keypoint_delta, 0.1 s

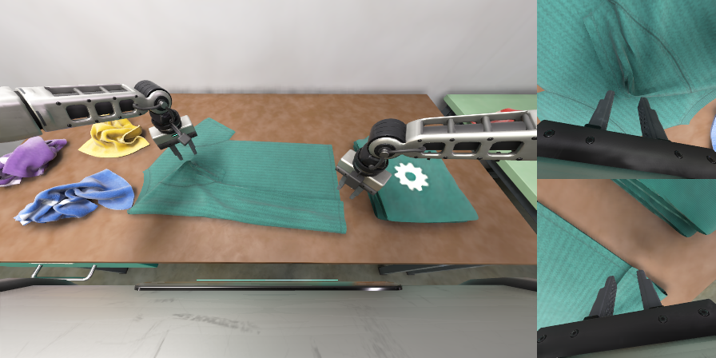R 232 464 251, 0 100 0, 71 0 -71, 32. L -275 465 394, -1 100 3, -86 0 -51, 38. Base. Head 0 58. Camera 1337, 0 85 53, 100 0 0

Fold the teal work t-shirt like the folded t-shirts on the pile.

R498502497503500509495500491 L500500500505500493498500504 B500500500 E500500
